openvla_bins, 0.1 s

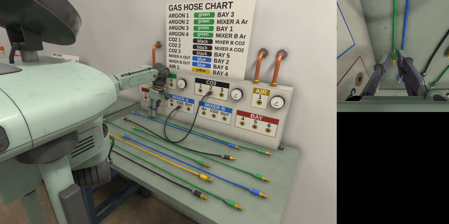R -81 -3 1175, -17 84 52, -60 33 -73, 24. Base. Camera 519, -1 -91 -41

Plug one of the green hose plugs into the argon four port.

128 131 130 128 128 128 51 128 128 128
